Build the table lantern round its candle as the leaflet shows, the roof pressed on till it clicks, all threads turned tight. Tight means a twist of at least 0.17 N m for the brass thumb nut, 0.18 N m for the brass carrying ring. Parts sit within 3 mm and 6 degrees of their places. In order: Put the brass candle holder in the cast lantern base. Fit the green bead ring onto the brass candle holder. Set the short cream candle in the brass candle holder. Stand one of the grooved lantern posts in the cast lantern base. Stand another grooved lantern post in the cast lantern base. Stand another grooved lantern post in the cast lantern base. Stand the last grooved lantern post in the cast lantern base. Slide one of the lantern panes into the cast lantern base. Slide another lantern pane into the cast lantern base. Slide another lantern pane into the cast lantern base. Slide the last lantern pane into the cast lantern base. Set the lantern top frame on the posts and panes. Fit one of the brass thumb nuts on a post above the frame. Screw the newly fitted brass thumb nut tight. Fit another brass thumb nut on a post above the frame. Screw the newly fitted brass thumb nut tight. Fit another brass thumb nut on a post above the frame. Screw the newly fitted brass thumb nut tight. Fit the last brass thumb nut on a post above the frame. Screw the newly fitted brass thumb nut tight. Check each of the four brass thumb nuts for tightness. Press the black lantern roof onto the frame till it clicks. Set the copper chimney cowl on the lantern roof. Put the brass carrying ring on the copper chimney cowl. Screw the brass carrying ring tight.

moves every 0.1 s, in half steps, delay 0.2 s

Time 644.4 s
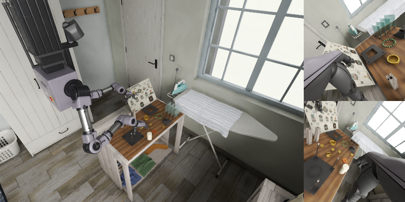C537 R473768499500600500569500573096t515488623i526605624m505606625r484606622l460602603e404719418 L440776615500600500432500427096t515512623i526395624m505394625r484394622l460398603e350721561

hold
R500494500 L500494500
R500480500e500482500 L500480500e500482500
R500464500e500464500 L500464500e500464500
R500454500e502454498 L502452500e500454500
R500450500e504452496 L500450500e500456498
R500454500e502456498 L500454500e500456500
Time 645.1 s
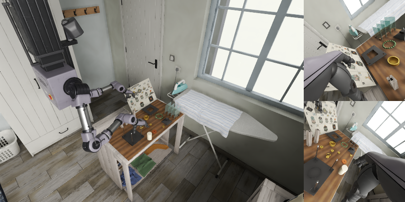C537 R473763499500600500569500573096t515488623i526605624m505606625r484606622l460602603e404715418 L440771615500600500432500427096t515512623i526395624m505394625r484394622l460398603e350717560

R500466500e496462504 L500466500e500458502
R500482500e494476506 L500482500e500470502
hold
L498502500
hold
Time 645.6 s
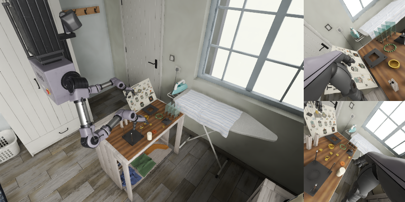C537 R473754499500600500569500573096t515488623i526605624m505606625r484606622l460602603e404705418 L440762615500600500432500427096t515512623i526395624m505394625r484394622l460398603e350706561

hold
R500502500500502500500 L506480510504498496500
R500504498 L512458522508496492500
R502504498500504500500 L519432536512496488500
R502504496500506500500 L521410544514494484500
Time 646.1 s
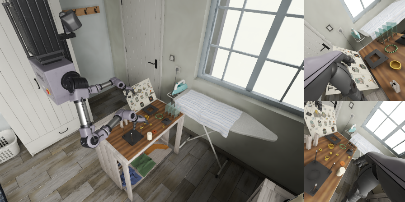C537 R473755499500600500569500572096t515488623i526605624m505606625r484606622l460602603e404705418 L441760616502600502433503426096t515512623i526395624m505394625r484394622l460398603e350706561

R502506496500508500500 L519390552518492480500
R502508496500508500500 L515382552520492478500
R502508496500508500500 L511376550522492478500
R504508496500510500500 L507374548522490478500
R502508496500510500500 L503370546522490476500
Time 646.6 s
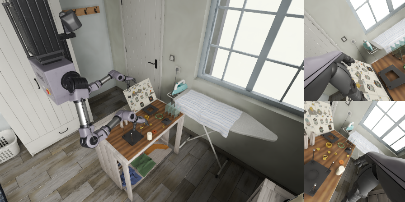C537 R473756498500600500573500568096t515488623i526605624m505606625r484606622l460602603e402706419 L446733629518597517440525424096t515512623i526395624m505394625r484394622l460398603e351705563

R502508496500508500500 L497372540520490476500
R500508496500508500500 L489368536520490478500
R502508494500508500500 L485368534522492478500
R502508494498508500500 L479372530522492478500
R502508494498508500500 L474366526522490476500
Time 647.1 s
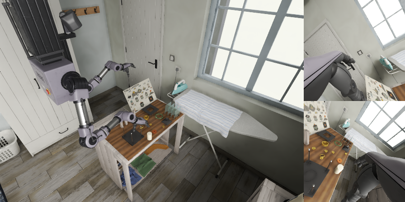C537 R474758497500600501579500562096t515488623i526605624m505606625r484606622l460602603e400708421 L446698641535586537454550427096t515512623i526395624m505394625r484394622l460398603e353703566

R500508496500510500500 L470372523522490478500
R500508496500510500500 L464374519522490478500
R500510496500508500500 L458370515522490478500
R502508496500508500500 L454370511522490478500
R500508494500508500500 L452374507524492478500
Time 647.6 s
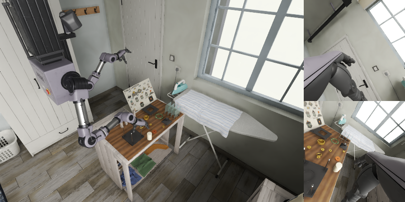C537 R474761495499600500584500555096t515488623i526605624m505606625r484606622l460602603e398709422 L438662648548568556474572436096t515512623i526395624m505394625r484394622l460398603e354700571

R498508494500508500500 L448376503524492478500
R498510496500508500500 L442374499524490478500
R500508496500510500500 L440382497524490480500
R500508496500510500500 L438384495524490480500
R500510496498508500500 L432382491524488480500
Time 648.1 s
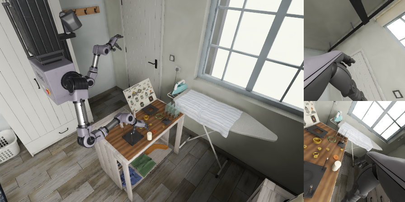C537 R474763494499600500587501548096t515488623i526605624m505606625r484606622l460602603e396710424 L424628649554544572494587451096t515512623i526395624m505394625r484394622l460398603e354696579

R498510496498508500500 L430386489524488480500
R498508494500508498500 L428388487526490480500
R498508494500508498500 L424388485528488479500
R498508496500508500500 L424392485526488482500
R498508498500510500500 L422394487526486484500
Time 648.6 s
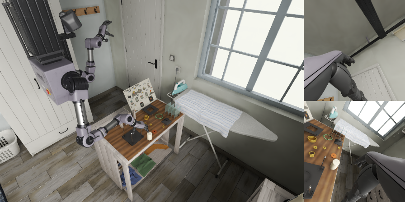C537 R474765493500600500591500541096t515488623i526605624m505606625r484606622l460602603e393711426 L406596647552516584515595472096t515512623i526395624m505394625r484394622l460398603e353689590

R498510496500510500500 L420396489526484484500
R498510496500508500500 L416398494524482484500
R498508496500508500500 L416400498524482486500
R496508496500508500500 L420406503522482488500
R496508496498506500500 L424418507518482490500
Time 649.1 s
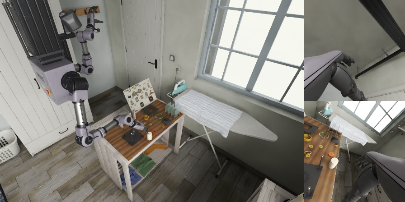C537 R473768492500600500594500534096t515488623i526605624m505606625r484606622l460602603e391712427 L384567644541489591532595498096t515512623i526395624m505394625r484394622l460398603e348676605

R498506496498506498500 L438438507512484492500
R498504498 L456456507508488494500
R500502498500502500500 L478478504
hold
hold
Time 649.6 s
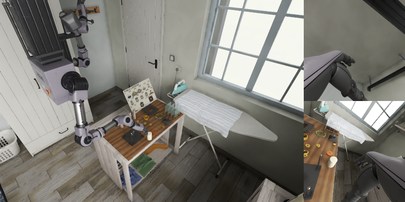C537 R472769491500600500596500529096t515488623i526605624m505606625r484606622l460602603e389713429 L367549646527475593538592514096t515512623i526395624m505394625r484394622l460398603e339663616

R500500500
hold
B500498504
B500493511
B500488519
B500483526
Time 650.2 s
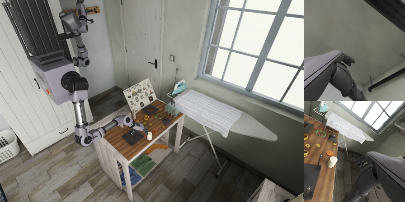C537 R473769491500600500596500529096t515488623i526605624m505606625r484606622l460602603e389713429 L366549646527475593538592514096t515512623i526395624m505394625r484394622l460398603e339662616

B501479534
B501474542
B501469549
B501466554
B502463560
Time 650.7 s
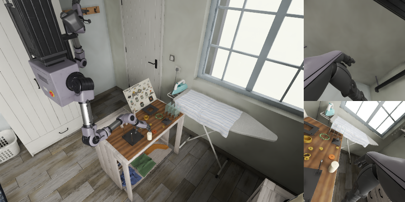C537 R480769500500600500592500539096t515488623i526605624m505606625r484606622l460602603e403713429 L357549642517475595536592518096t515512623i526395624m505394625r484394622l460398603e333662609

B503459566
B503457570
R500500500 B503453575
B503451578
B503450581
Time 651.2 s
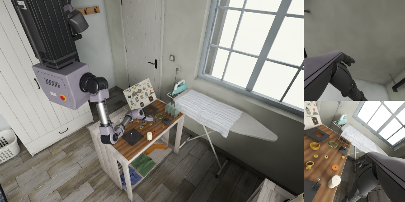C537 R492769519500600500581500559096t515488623i526605624m505606625r484606622l460602603e433713433 L340549630495475597531592526096t515512623i526395624m505394625r484394622l460398603e324662593

B504449582
B504448584
B504447585
B504447585
B504448585
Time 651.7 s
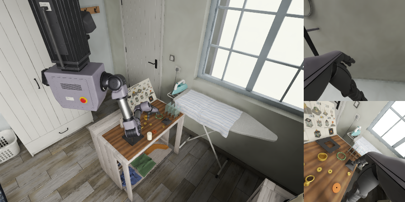C537 R500769548500600500560500580096t515488623i526605624m505606625r484606622l460602603e470713448 L322549609466475591522592534096t515512623i526395624m505394625r484394622l460398603e318662568

B504449583
B503451580
B503451579
B503454574
B503456570
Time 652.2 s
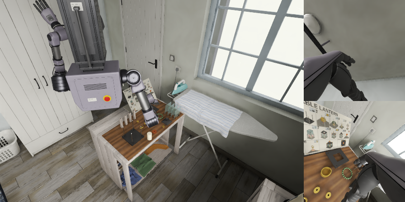C537 R499769579500600500532500595096t515488623i526605624m505606625r484606622l460602603e501713475 L311549583440475576511592539096t515512623i526395624m505394625r484394622l460398603e319662543

B502460564
B501463560
B501467552
B501471547
B501475540
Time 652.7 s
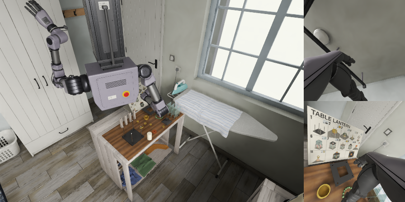C537 R492769603500600500508500600096t515488623i526605624m505606625r484606622l460602603e519713503 L309549560423475559501592540096t515512623i526395624m505394625r484394622l460398603e326662523

B501480532
B500484525
B500490517
B500495509
B499498505
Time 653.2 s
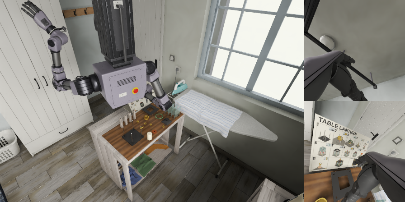C537 R485769616500600500494500600096t515488623i526605624m505606625r484606622l460602603e526713520 L310549547416475547495592540096t515512623i526395624m505394625r484394622l460398603e333662513

B496499506
B492499513
B487498522
B483496530
B479495536
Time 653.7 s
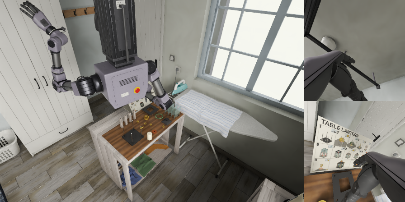C537 R483769616500600500490500600096t515488623i526605624m505606625r484606622l460602603e527713522 L310549542414475544494591540096t515512623i526395624m505394625r484394622l460398603e334662509

B475494542
B471494549
B467493556
B464492562
B461491567
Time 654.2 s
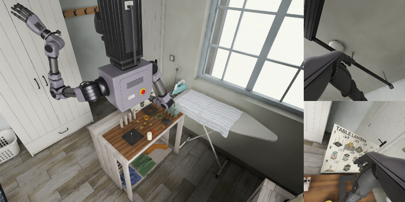C537 R473769612500600500477500597096t515488623i526605624m505606625r484606622l460602603e531713524 L313549514409475532488592539096t515512623i526395624m505394625r484394622l460398603e341662485

B458490571
B456489576
B455489577
B454488579
B452488582
